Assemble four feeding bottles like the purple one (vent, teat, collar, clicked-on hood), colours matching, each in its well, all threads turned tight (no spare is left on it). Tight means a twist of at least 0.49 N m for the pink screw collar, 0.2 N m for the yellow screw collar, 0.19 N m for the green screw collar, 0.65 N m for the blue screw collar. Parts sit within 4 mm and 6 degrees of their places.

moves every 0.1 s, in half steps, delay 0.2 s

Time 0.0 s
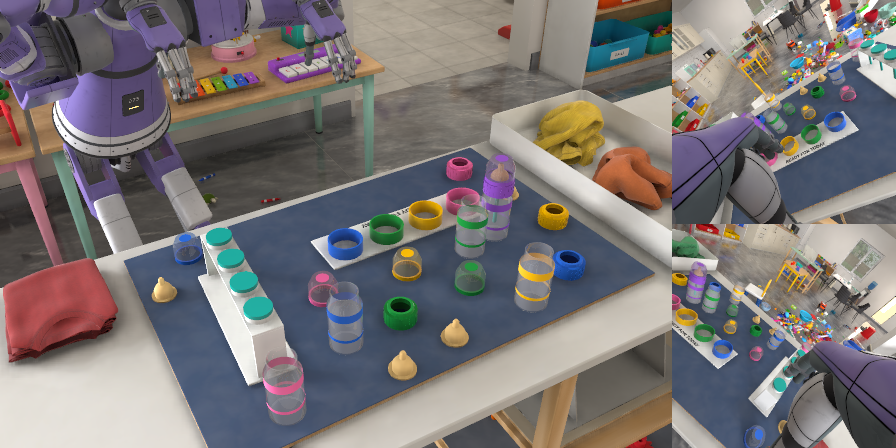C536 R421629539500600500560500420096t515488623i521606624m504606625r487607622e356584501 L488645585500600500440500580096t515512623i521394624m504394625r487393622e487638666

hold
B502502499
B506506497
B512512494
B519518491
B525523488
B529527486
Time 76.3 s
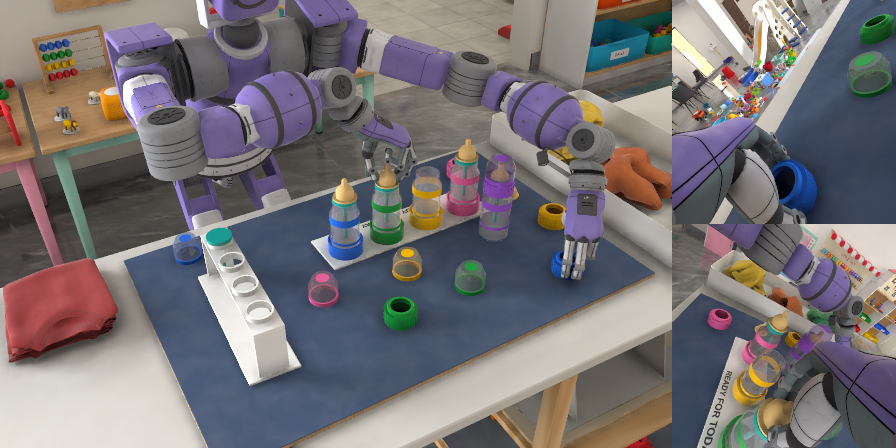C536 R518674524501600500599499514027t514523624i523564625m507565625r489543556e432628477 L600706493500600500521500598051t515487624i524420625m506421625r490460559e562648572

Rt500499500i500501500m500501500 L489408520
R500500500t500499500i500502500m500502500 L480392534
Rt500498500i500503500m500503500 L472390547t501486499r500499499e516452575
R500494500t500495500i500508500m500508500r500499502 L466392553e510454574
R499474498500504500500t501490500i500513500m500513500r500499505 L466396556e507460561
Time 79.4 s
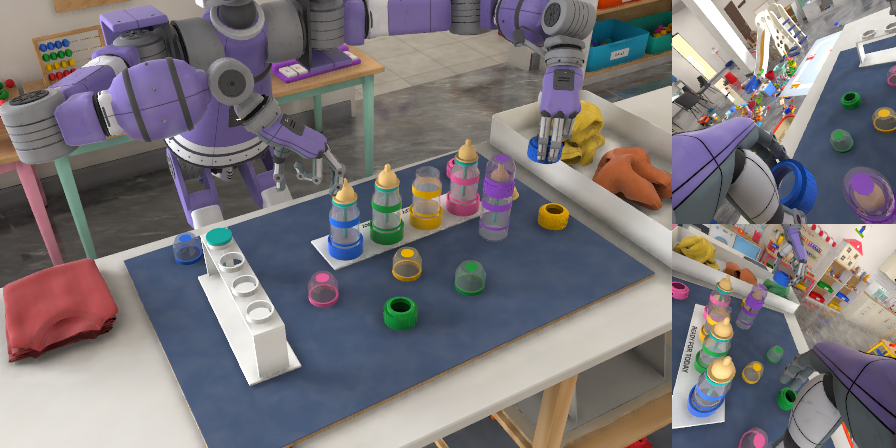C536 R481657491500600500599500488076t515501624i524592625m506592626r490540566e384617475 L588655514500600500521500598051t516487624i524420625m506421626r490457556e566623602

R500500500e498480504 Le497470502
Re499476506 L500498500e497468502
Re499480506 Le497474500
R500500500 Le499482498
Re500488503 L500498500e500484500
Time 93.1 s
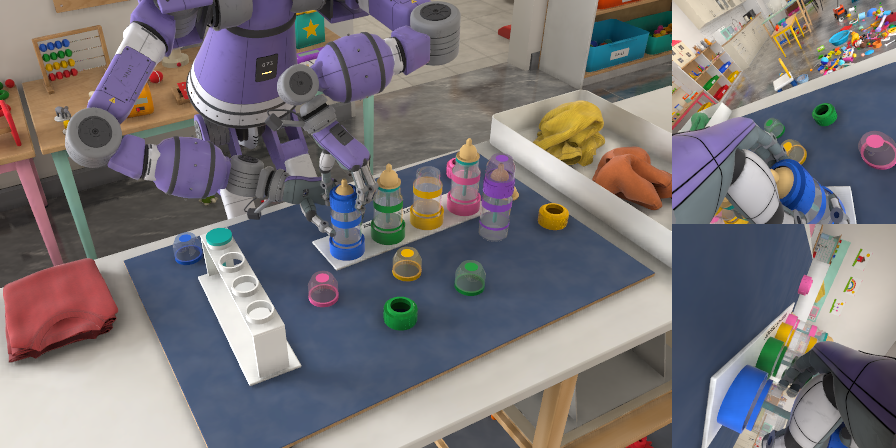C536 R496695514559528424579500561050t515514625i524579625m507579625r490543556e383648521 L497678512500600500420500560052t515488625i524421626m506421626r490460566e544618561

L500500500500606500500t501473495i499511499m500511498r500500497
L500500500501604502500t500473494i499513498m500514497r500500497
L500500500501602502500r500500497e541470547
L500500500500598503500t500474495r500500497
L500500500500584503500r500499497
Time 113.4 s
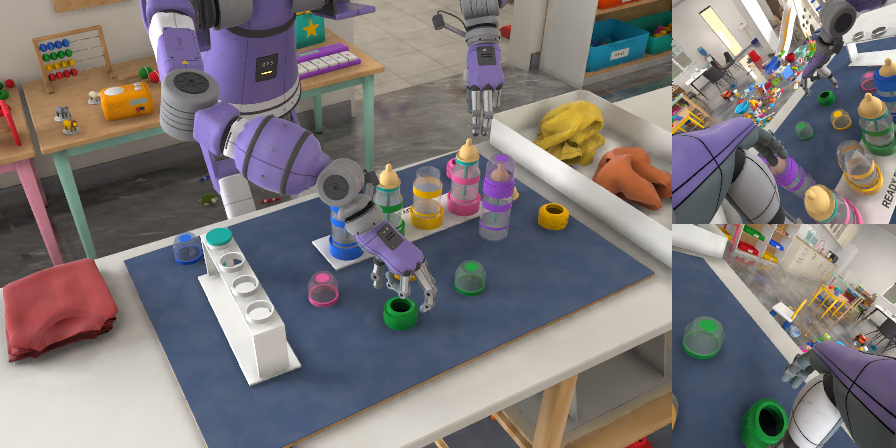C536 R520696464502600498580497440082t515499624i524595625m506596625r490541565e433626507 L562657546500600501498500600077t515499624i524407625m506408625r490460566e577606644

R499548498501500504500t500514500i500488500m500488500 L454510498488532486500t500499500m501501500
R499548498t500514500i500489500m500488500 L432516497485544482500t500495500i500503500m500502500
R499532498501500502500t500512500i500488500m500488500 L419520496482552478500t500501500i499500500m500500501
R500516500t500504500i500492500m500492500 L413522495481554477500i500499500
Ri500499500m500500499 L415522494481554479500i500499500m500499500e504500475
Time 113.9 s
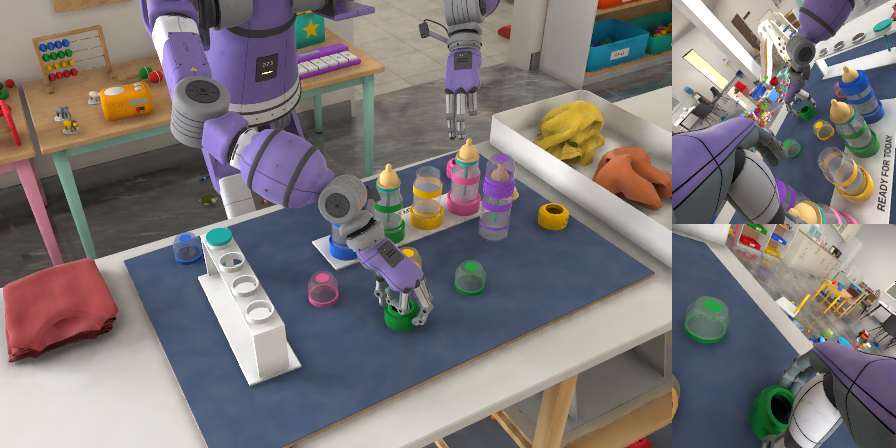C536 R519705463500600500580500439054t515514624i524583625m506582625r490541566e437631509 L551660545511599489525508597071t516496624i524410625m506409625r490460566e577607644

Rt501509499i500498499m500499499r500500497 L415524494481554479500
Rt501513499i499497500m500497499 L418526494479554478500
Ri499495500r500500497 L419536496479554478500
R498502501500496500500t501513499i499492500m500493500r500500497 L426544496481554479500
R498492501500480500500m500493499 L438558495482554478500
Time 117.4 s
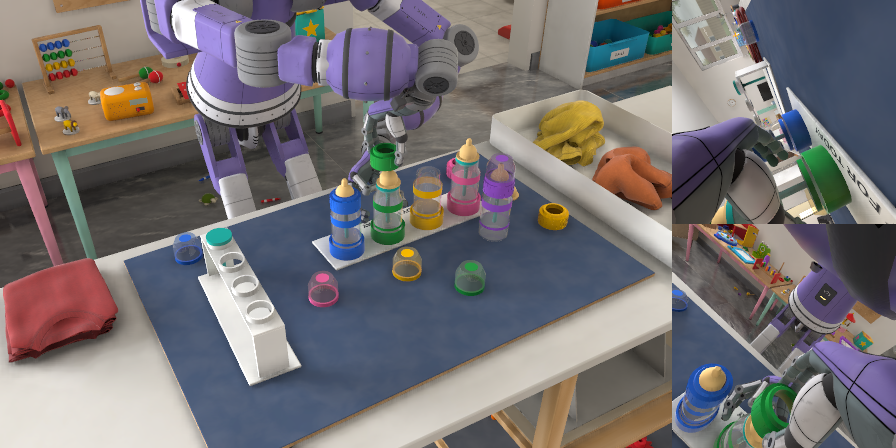C536 R517662524500600500438500579051t515515624i524581626m506580625r490542556e465610520 L516695527545528415588499547074t515497624i524409625m506408625r490460566e563655631

R508542504 L506500491t500495500i500505500m500505500
R505548504
R501544502 Lt500496500i500504500m500505500
R500538500499500498500 Lt500496500m500502500
R500532500 Lt500491500i500504500m500504499r500500498
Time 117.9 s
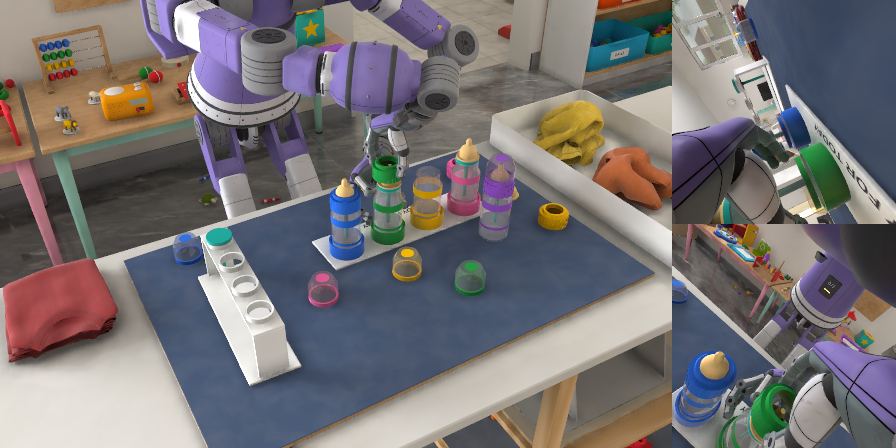C536 R518670524500600500439500579051t515515624i524581626m506580625r490542556e467614522 L517695525545528415588500547065t516493624i524413625m506413625r490460566e563655630

R502526499 L502500499t500486499i500507500m500506499r500500497
R500526497 Lt499501500i501500500m501500500r500500501
R500510500 Lt500505500i500497500m500498501
Lm500497501
R500504500 Lm500499500r500500502
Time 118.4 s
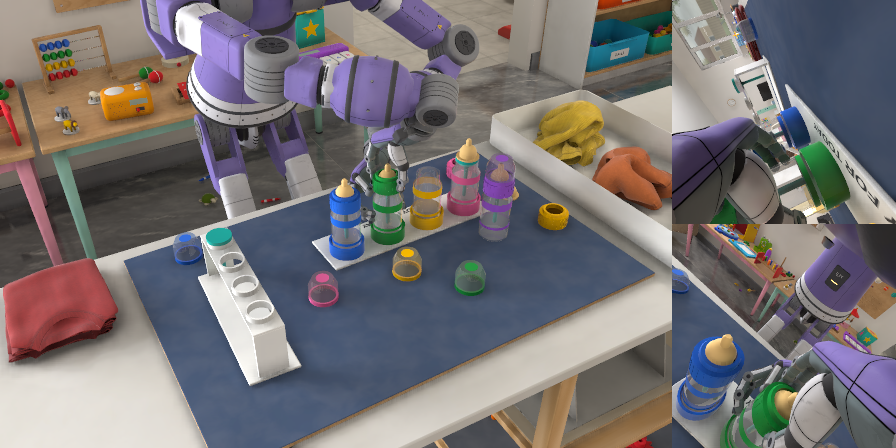C536 R518677524500600500439500579051t515514624i524581626m506580625r490542556e467619523 L517695525545528415588499547056t515489624i524417625m506417625r490460565e563655630

Lt500501500
Rt500514498i500494499m500496500r500501500 Lt500499500
R500504500500508500500t500517497i500492499m500494500 Lt500497500i500503500m500503500
R502504499500542500500t501526495i499488499m500490499e471500476 Lt500491500i500508500m500508500r500499500
R502504499499582498500t502527494m500489498 Lt500488500i500512500m500511500
R500502497499602498500t502528494i498486499m500488498 Lt500495500i500501500m500501500
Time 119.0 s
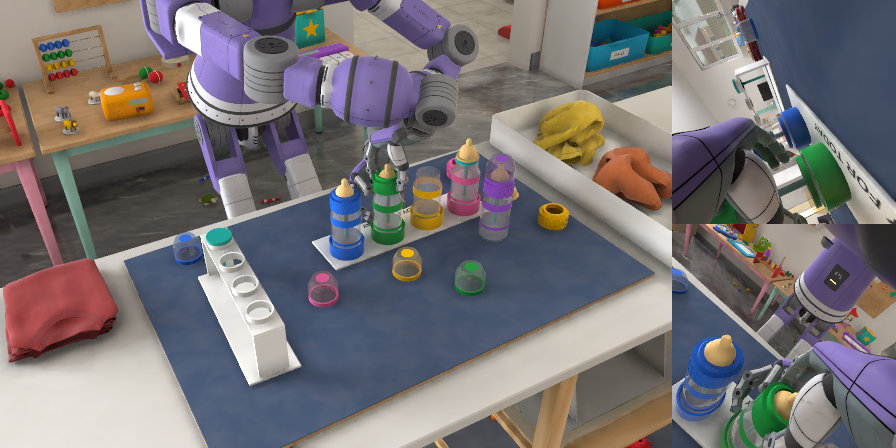C536 R518677524500600500441500580051t515514624i524581625m506580625r490543556e467619523 L517695526545528415588500547060t515491624i524415625m506416625r490460566e563655630

R500502497502602499500i498486498e405508445 Lt501486498i499503499m500504498r500500498
R500504497502602499500m500487498 Lt502475496i499508499m500508497r500500497
R500504497500604500500e400498458 Lt502474495i499510499m499510497r500500497
R499502498500602500500 Lt502473494i499514498m499514497r500500497
R498502497500600497500e416476474 Lr500500497
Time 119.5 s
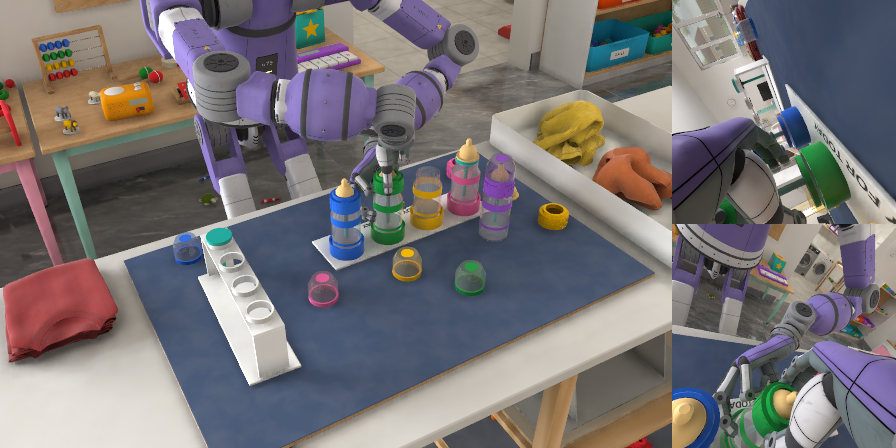C536 R518677524500600499524501597050t514515624i524580625m506580625r490543556e445620509 L517695525545528415588499547052t515487624i523420625m507420625r490459564e563655630

R499502498500590497500 Lt502473495
R499502498502580499500e463446489 Lr500500497
R497500500502572499500t504528493
R496500501500568500500e486466498
R497500502500568500500e489498498 Lr500499498
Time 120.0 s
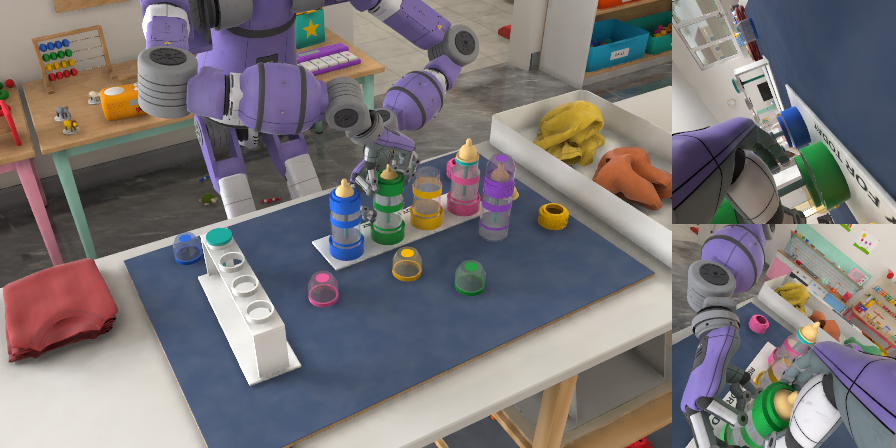C536 R518677523499600499590501544050t514515624i524580625m506579625r490543556e426612503 L517695525545528415588500547051t515487624i523421625m506421625r490459560e563655630

R498500501500568500500
R500500500501578502500
R500500500501588502500 Lr500499499
R500500500500598500500
R500500500500600500500e569524518
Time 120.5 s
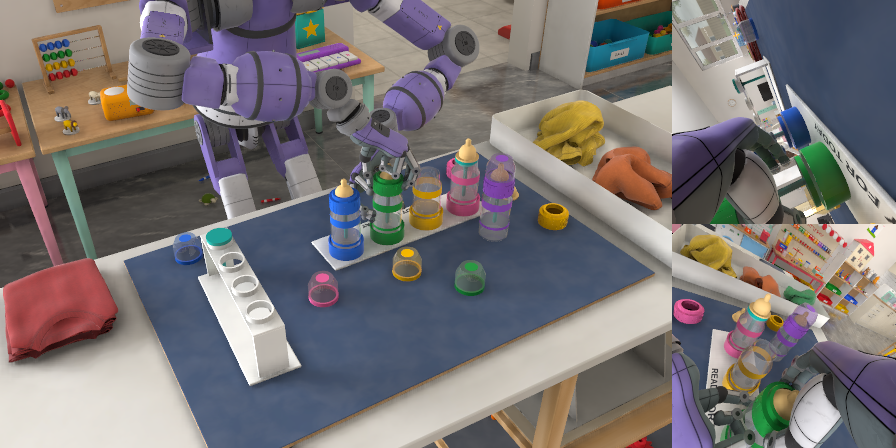C536 R517677524500600500598500481050t515515624i524581625m506580626r490543556e425611503 L516695525545528415589500546051t515487624i523421625m506421625r490458557e563655630

R500500500501602502500
R498500501500600503500e585522531
R497498502500568503500
R500498503500528503500
hold
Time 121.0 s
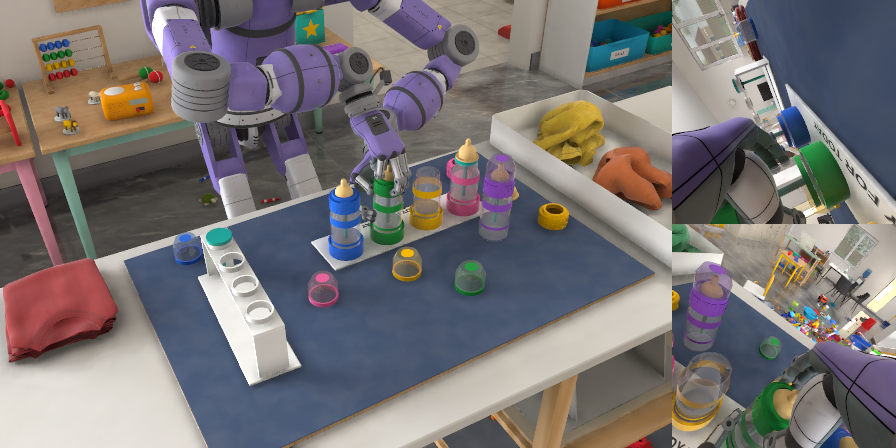C536 R517678523501600500542500409050t515515624i524581625m506580626r490543556e442618508 L517695525545528415588500547051t515487624i523421625m506421625r490457556e563655630

hold
Rt503523496i499488499m500489498
R500496500t501510499i499495500m500495499
Rt500499500i500501500m500501500
R500496500500494500500t500499500
R500496500500460500500t500499500i500502500m500502500
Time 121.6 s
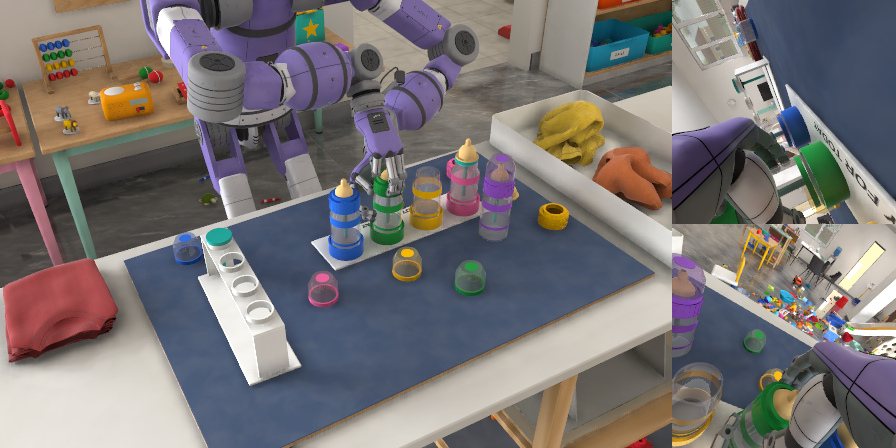C536 R517677524500600500531500405051t515515624i524581625m506580626r490543556e445619509 L517695525545528415588500547051t514487624i523421625m506421625r490457556e563655630

R500498500500424500500t500499500i500502500m500502500e434478473
R499500498501408502500t500496500i500504500m500504500
R499500498501404502500t499490500i500508500m500508500r500498504e426476479
R502500499502402499500t500492500i500505500m500505500r500497506
R500500500502402499500t500496500i500501500r500497507e451468490
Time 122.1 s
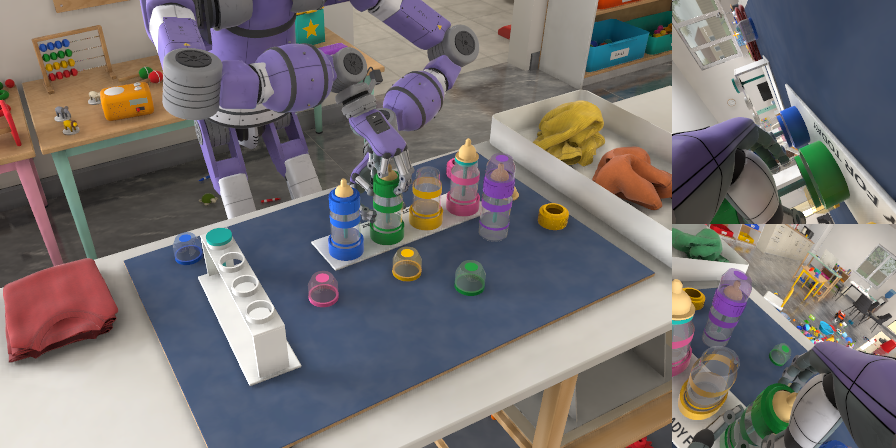C536 R517677524499600500571501430058t515512624i524585625m506583626r490543556e434616505 L517695525545528415588499547051t515487624i523421625m506421625r490457556e563655630

R500500500502416499500r500499505e478456496
R502500499502428499500t500501500r500500504
R502500496500434500500
R500500497500436500500
R502500499502434499500e506546501
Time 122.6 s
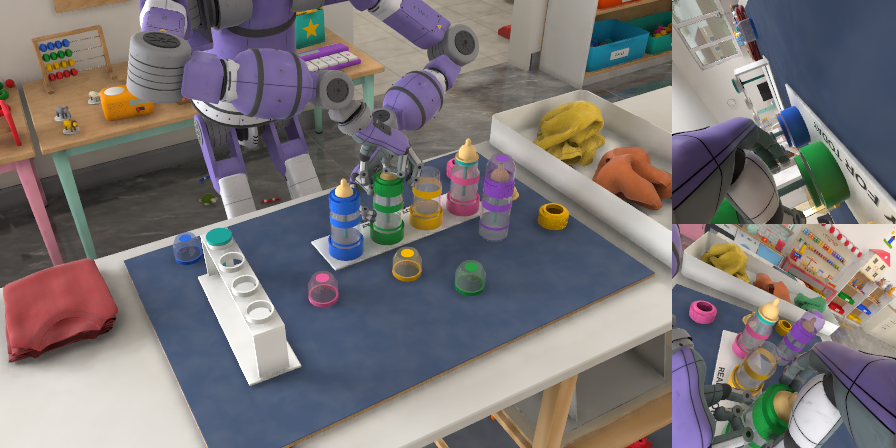C536 R518677524499600500600501505069t515504624i524589625m506589626r490540565e425607503 L517695525545528415588499547051t515487624i523421625m506421625r490457556e563655630

R501500502502428499500e513574505
R501502502500418500500
R501502502498410501500
R502502503500402500500
R501500502500402500500
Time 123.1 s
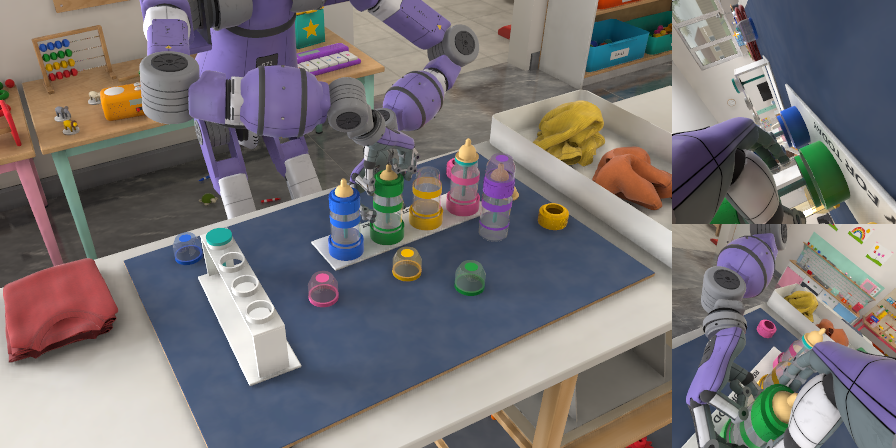C536 R518677523500600500576500565069t515505624i524589625m506589626r490540566e429618504 L517695525545528415588499547051t515487624i523421625m506421625r490457556e563655630

R501500502497404500500e593494535
R500500503497402500500
R498500501498404501500
R500500500497416502500
R500500500497452502500
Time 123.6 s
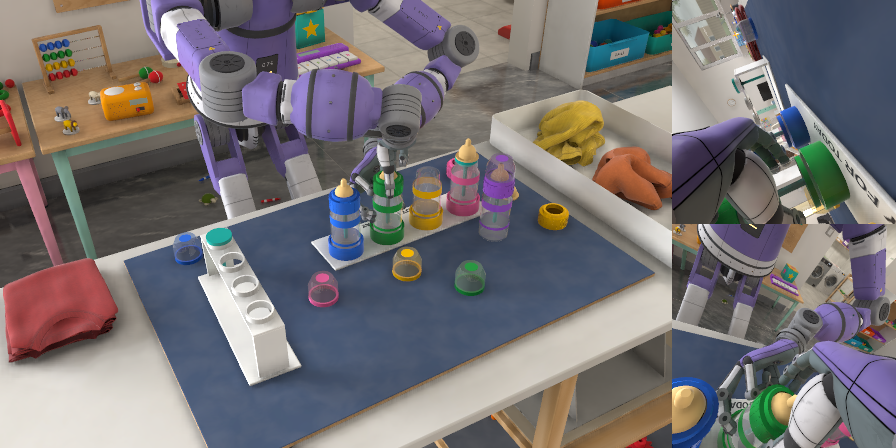C536 R518677524501600501494500600069t515505624i524589625m506589626r490540566e452621513 L517695525545528415588499547051t515487624i523421625m506421625r490457556e563655630

hold
R498500497497498500500
hold
hold
R500504497t500503500i500496500m500496500
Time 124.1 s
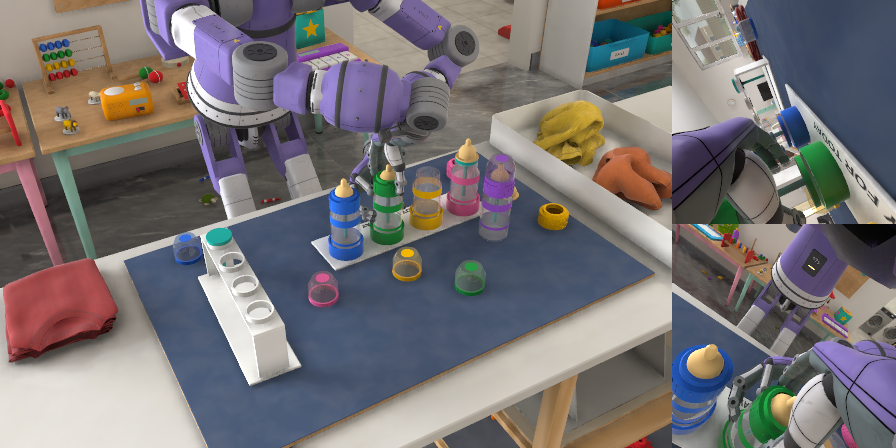C536 R518677525500600500456500590069t515505624i524589625m506589626r490540566e463620519 L517695525545528415588499547051t515487624i523421625m506421625r490457556e563655630

R499506496t500509500i500491500m500491500
R498506497t500511500i500488500m500488500 Lt501472494m500513497
R498504497500506500500t500511500i500488500m500487499e495496496
R500504497500540500500t500499500i499500500m500499499e469498477
R500504497500576500500t501509499i499498499m500496498r500500499
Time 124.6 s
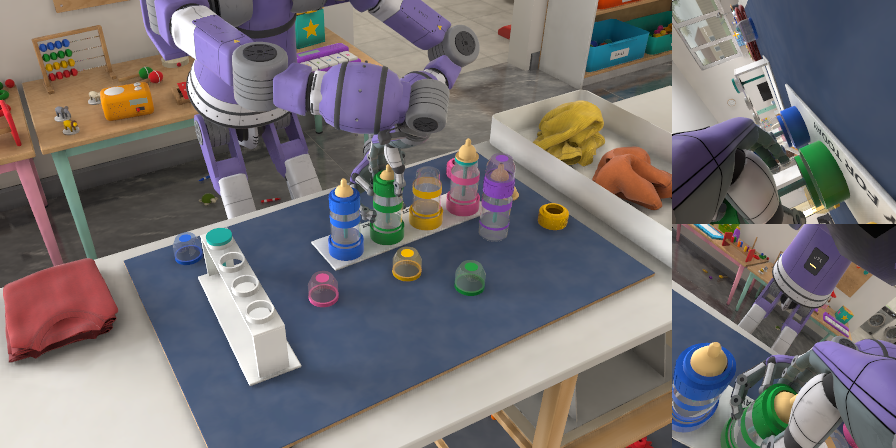C536 R518677524501600500456500590054t515512625i524580626m506581626r490540566e462620519 L517695525545528415588499547051t515487624i523421625m506421625r490457556e563655630

R499502498500594500500t502520497i499493499m500492498r500500497
R500502500500598500500t503527495i499487498m500487497e406506454
R502500499502596499500t502525495r500500497
R502500499500598497500t502526495i498485498m499484497r500500497
R500500500500598497500e416482474
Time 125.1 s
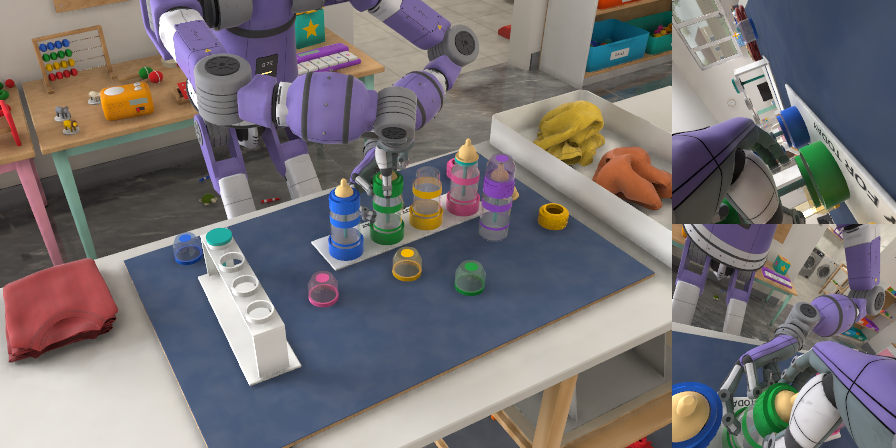C536 R518678524499600499520501598051t515514624i524579625m507580625r490540563e446621510 L517695525545528415589499547051t514487624i523421625m506421625r490457556e563655630

R500500500500596497500r500500497
R500500500502588499500
R500500500502576499500t503527495m500486496r500501497
R500500500502572499500
R500500500502572499500
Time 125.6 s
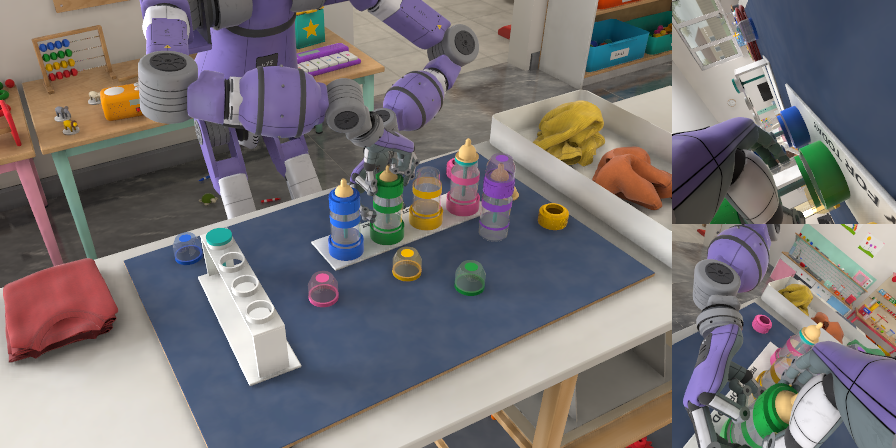C536 R518678523499600499588501547050t515513624i524578625m506579626r490540559e426615504 L517695525545528415589500547051t514487624i523421625m506420625r490457556e563655630

R500500500500572500500r500501499
R502500499500578500500
R502498499502588499500
R502498499499596498500t502527495r500501499 Lt503472494
R503498498499598498500
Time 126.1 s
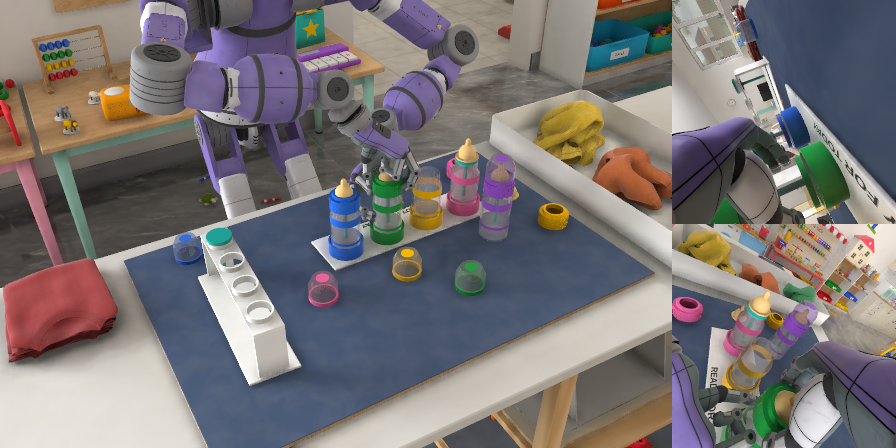C536 R518678523499600500598501479050t515513624i524578625m506578625r490542557e425613503 L517695525545528415589499547051t514487624i523421625m506420625r490457556e563655630

R503498498499600498500e577524522
R502500499500598500500
R500498500498570501500
R500498500498534501500
hold
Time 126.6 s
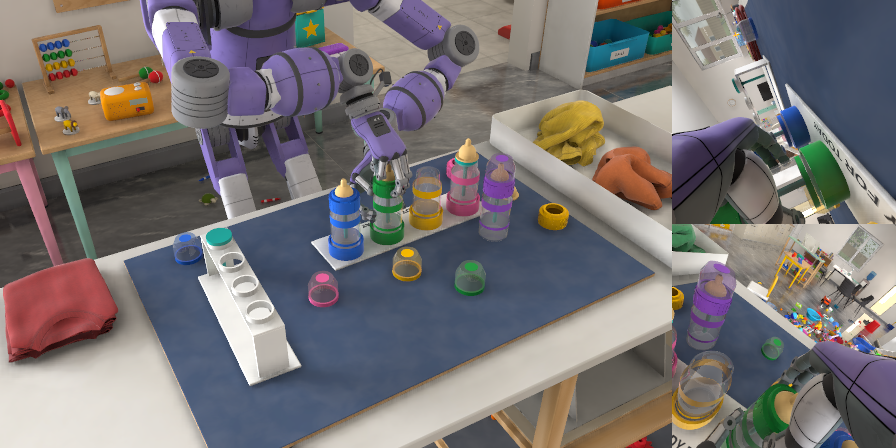C536 R518678523500600501545501411050t514513624i524578625m506578625r490543556e441622508 L517695525545528415588500547051t514487624i523421625m506420625r490457556e563655630

hold
Rt503526495i499487498m500487497
R502498499t501513499i499494500m500494499 Lt504473494
R502496499t500499500i499500500m500500501
Ri500501500m500501500
R500496500500494500500t500499500i500502500m500501500
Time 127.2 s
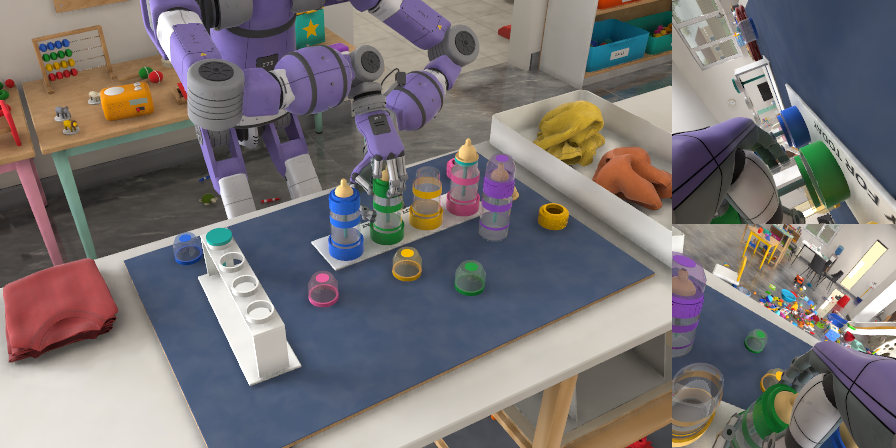C536 R518678523500600501531501405051t514513624i524578626m506579626r490543556e444623510 L517695525545528415588500547051t514487624i523421625m506420625r490457556e563655630

R500496500500460500500t500499500i500502500m500502499e470482485
R500498500500424500500t500498500i500503500m500503500
R497500500500408500500t500493500i500508500m500508500r500498504e426474474
R498500501500402500500m500507500r500497506
R498500501500402500500t500497500r500497507
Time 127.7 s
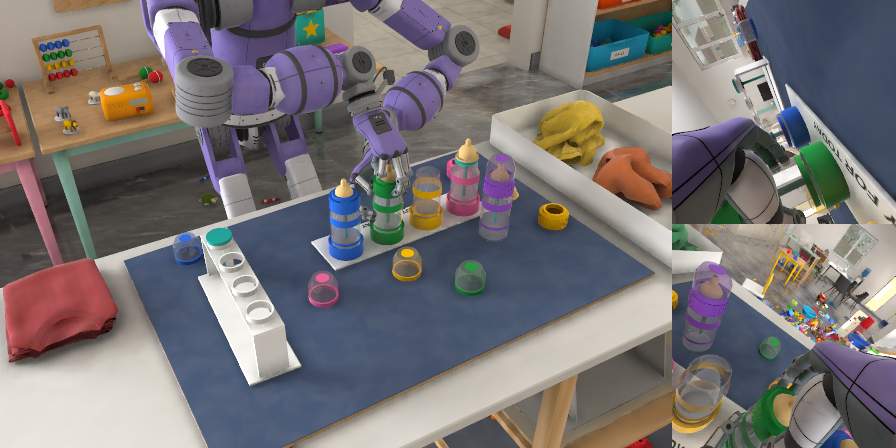C536 R518677523499600501557501418057t515509625i524581626m506581626r490543556e438620507 L517695525545528415588500547051t515486624i523421625m506420625r490457556e563655630

R498502501500404500500r500499506e453470489
R500500500502414499500e477462494
R500500500502424499500t500501500e493460497
R500498497502428499500r500500501
R500500497502432499500
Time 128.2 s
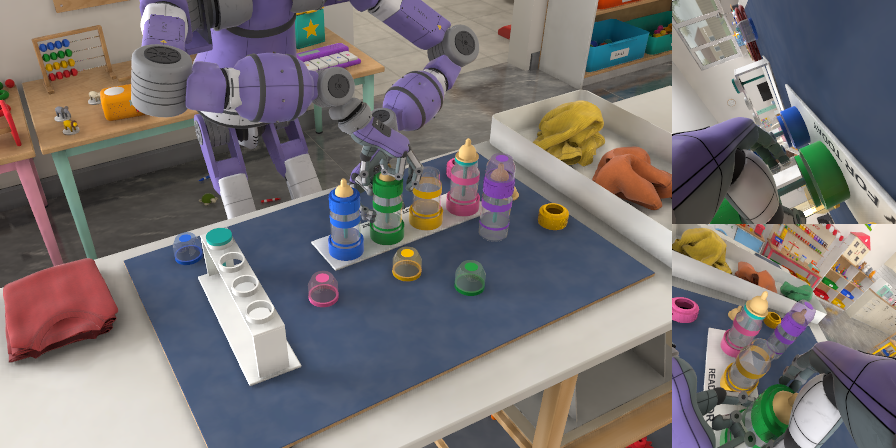C536 R518678524498600499600502492069t515504625i524588626m506588626r490540565e424612503 L517695525545528415588499547051t515487624i523421625m506421625r490457556e563655630

R502498499500432497500e508552504
R500502500500424500500e521570509
R498502501498414501500
R500500503500406500500
R501500502500404500500 L500500500
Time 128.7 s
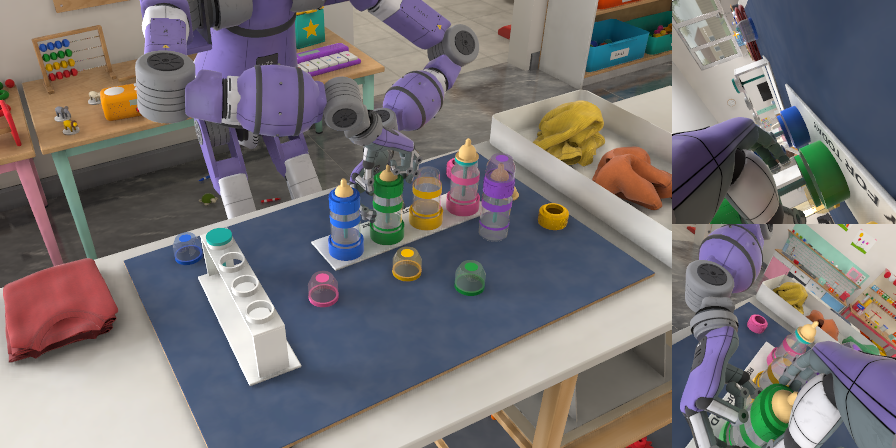C536 R518677523500600500583501556069t514505625i524588626m506588626r490540566e427618504 L517695525545528415588499547051t515487624i523421625m506421625r490457556e563655630

R500502500500402500500
R499502498498404501500e595490538
R500500500498402501500e598476546
R500500500497402500500
R500500497496424501500 Lt502473495
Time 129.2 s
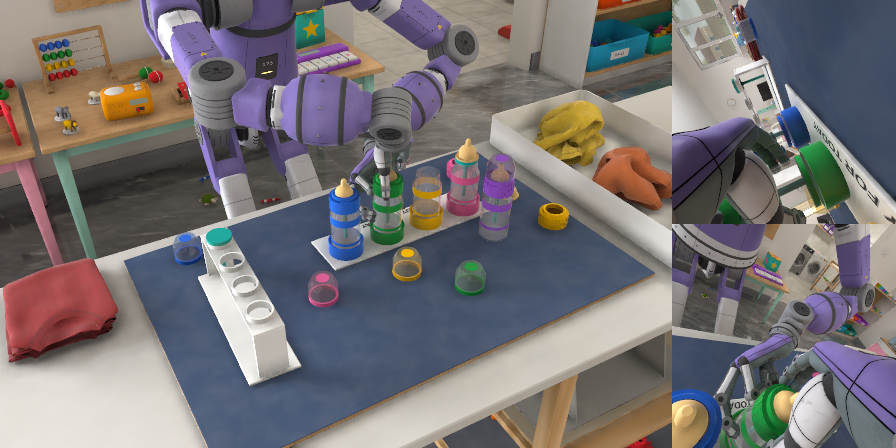C536 R518678524501600501508499600069t514505625i524588626m506588626r490540566e448622511 L517695525545528415588499547051t515487624i523421625m506421625r490457556e563655630

R500500497497464502500
hold
hold
hold
hold
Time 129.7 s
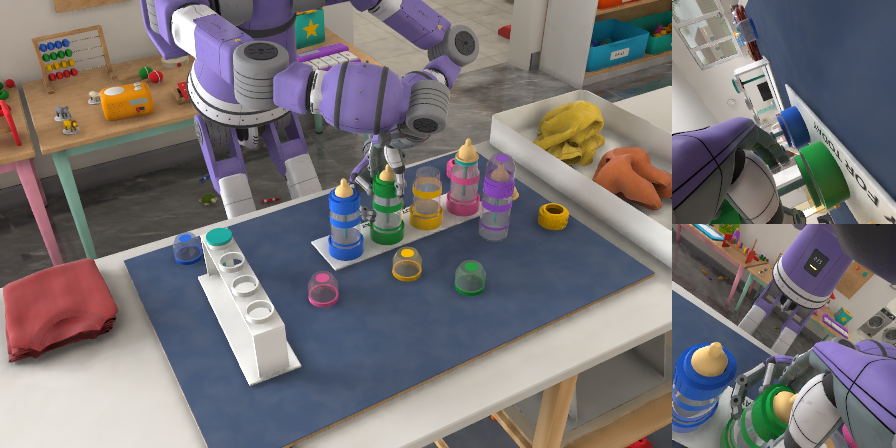C536 R518677524500600501456499590069t514505625i524588626m506588626r490540566e463620520 L517695525545528415588499547051t515487624i523421625m506421625r490457556e563655630

R499502498t501502500i500499500m501497500
R497504500t501507500i500493500m501492500
R498506501t500511500i500490500m500488500
R498504501500506500500t500511500i500490500m500488500
R500504500499544498500t500510500i500490500m500499500e462500470
R502502499499584498500t501507499i500498499m500496498
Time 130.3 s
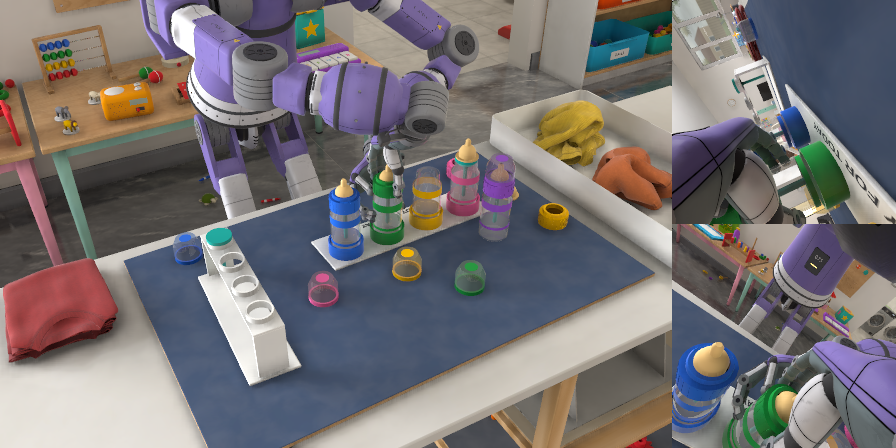C536 R517678524500600500457500590056t515511625i524582626m507581626r490540566e463620520 L517695525545528415588499547051t515487624i523421625m506421625r490457556e563655630

R499502498500604500500t502517498i499494499m499491497r500500497
R500502500502606499500t503525495i498489498m499485496e398506452
R502500499502608499500r500500497
R502500499502604499500t502526495i499486498m500484497r500500497e408486470
R502500499500594497500
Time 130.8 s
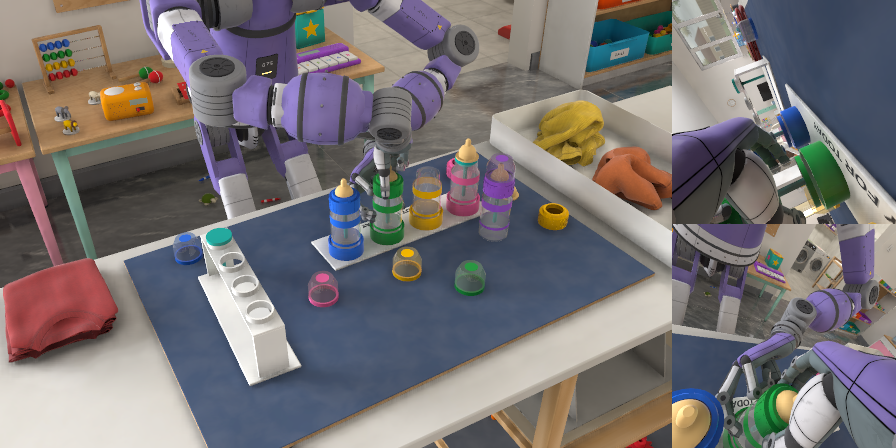C536 R517679524500600499527501596051t515514624i524579625m506580625r490540563e443621509 L517695525545528415588499547051t515487624i523421625m506421625r490457556e563655630

R502500499500588497500m500484496r500500497e447454484
R500500500502578499500
R500500500502570499500i498487498r500501497
R500498500502564499500e497450500
R500500500502562499500
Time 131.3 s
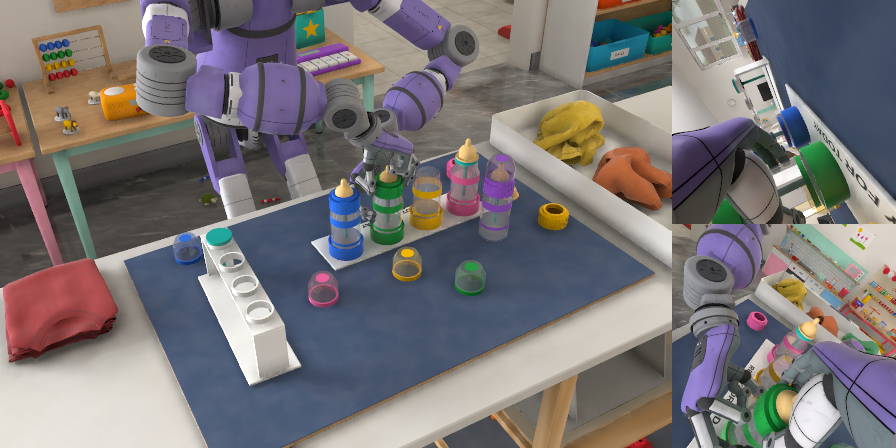C536 R518679523499600499591501541050t515514625i525578625m507579626r490540559e426612503 L517695525545528415589499546051t514487624i523421625m506420625r490457556e563655630

R500500500500568500500r500501499
R500500500500576500500
R502498499500582497500e522530504
R502498496499594498500r500501499
R502498496500604500500e565526516
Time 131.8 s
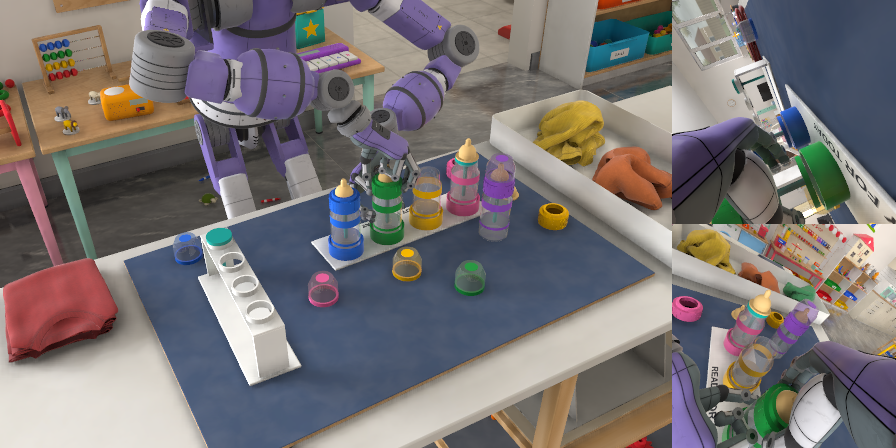C536 R517679524498600500598502479050t515514625i524578625m507579625r490542557e426608503 L516695525545528415589499546051t514487624i524421625m506420625r490457556e563655630

R502498499500606500500
R502500499499594498500e576522527
R500500500497572500500
R499498498498552501500
R499498498500544500500 Lt505473495
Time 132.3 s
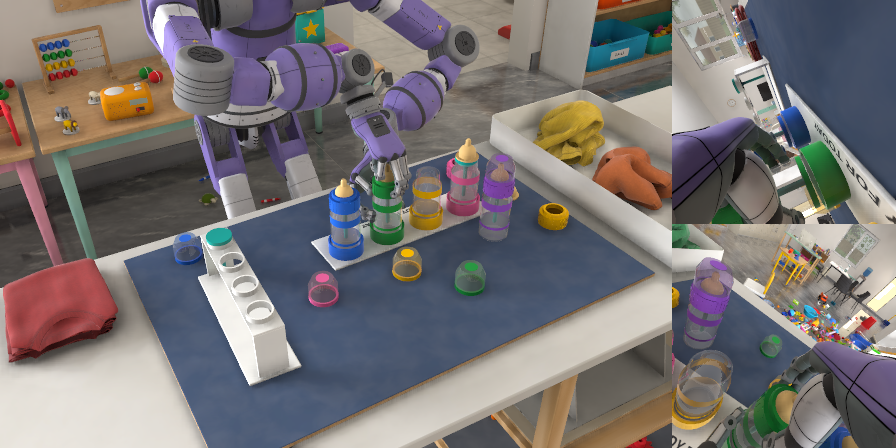C536 R518679523500600501543501410050t515513625i524578625m507579625r490542556e442616508 L517695525545528415588499547051t514487624i523421625m506420625r490457556e563655630

R499498498500542500500
R500500500498540501500e532504517
R500500500498540501500e534486517
R500498500498540501500e533474516
R499498498498542501500e534468517
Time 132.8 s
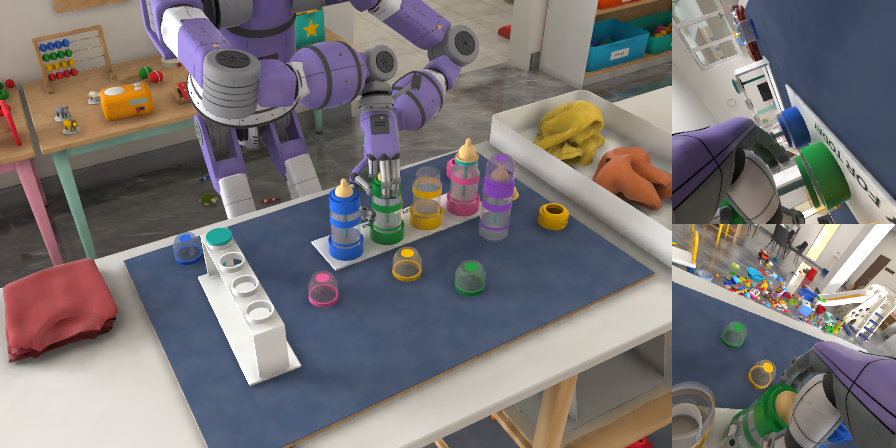C536 R517679523500600501500501400050t515513625i524578625m507579625r490542556e452619512 L516695525545528415589499547051t514487624i523421625m506420625r490457556e563655630

R499498498500542500500
R502496499500542500500
R499498498498540501500e520530518
R500498500498540501500t503528494m499485496r500501500
R499498498500542500500e519506516
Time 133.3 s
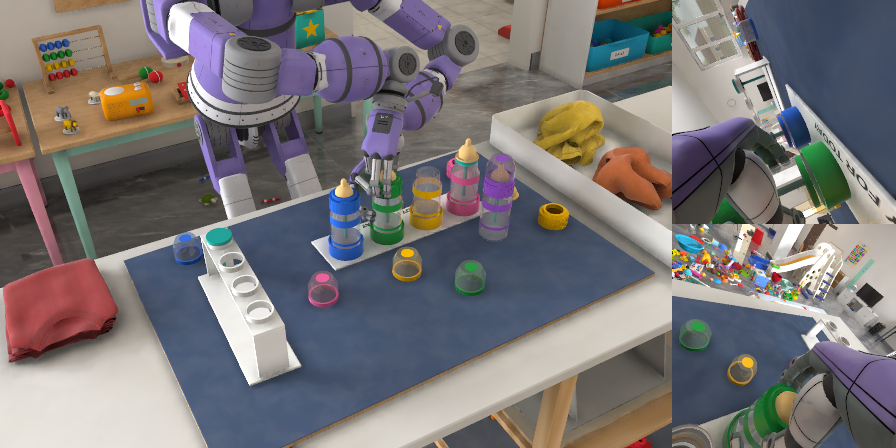C536 R517679523500600501461501408050t515513625i524578626m507579625r490542556e460616517 L516695525545528415589499547051t514487624i523421625m506420625r490457556e563655630

R500498500499534498500e518488512
R500498500497518500500
R500498500498506501500
hold
hold
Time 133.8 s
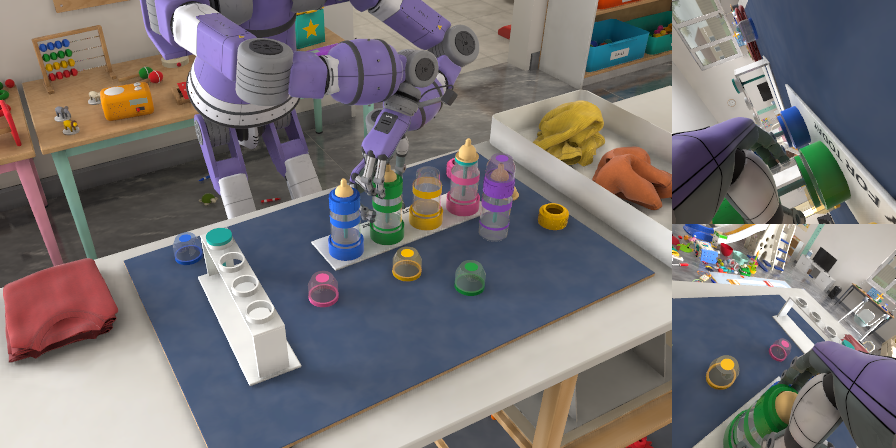C536 R517679523500600500435500424050t516513624i524578625m506579625r490543556e464618521 L517695525545528415589499547051t515487624i523421625m506420625r490457556e563655630

Rt501517498i499493499m500491498
R499496498t500503500i500499500m500498500
R499494498t500499500i500501500m500501500
R500494500500492500500t500499500i500502500m500502500
R500496500500460500500t500499500i500502500m500502500
R500500500500426500500t500499500i500503500m500503500
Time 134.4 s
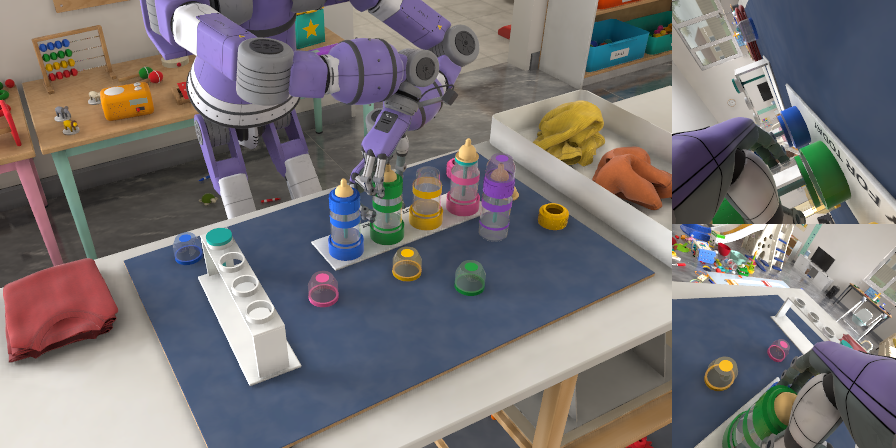C536 R517678523500600500435500424054t516510625i524579626m506580626r490543556e464618521 L517695525545528415588499547051t515487624i523421625m506420625r490457556e563655630

R500500500500410500500t499495500i500507500m500507500r500499503e450486464
R500500500500404500500t499494500i500508500m500507500r500498506
R500500500500404500500r500497507
R501500502500406500500t499499500r500498506e432468462
R500500503500408500500r500499504
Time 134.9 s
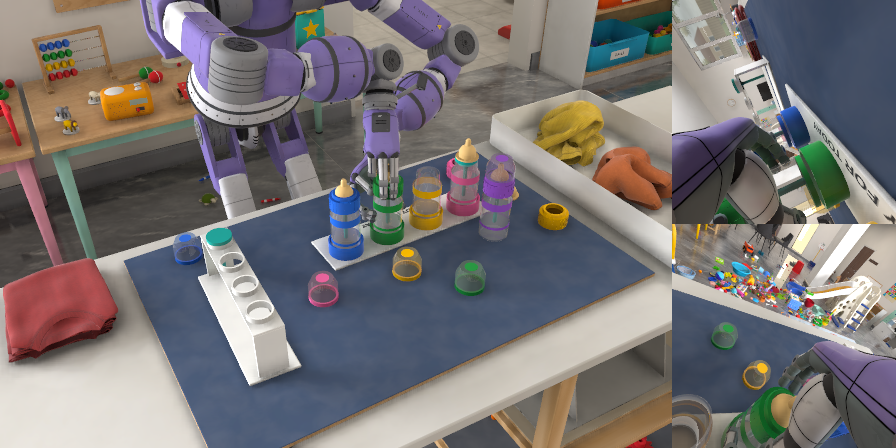C536 R518678523500600500504500400068t515505625i524587626m506587626r490542560e454614513 L517695525545528415588499547051t515487624i523421625m506421625r490457556e563655630

R498500501501414502500t500502500
R500500500500448500500
R502500499502480499500r500500501
hold
hold
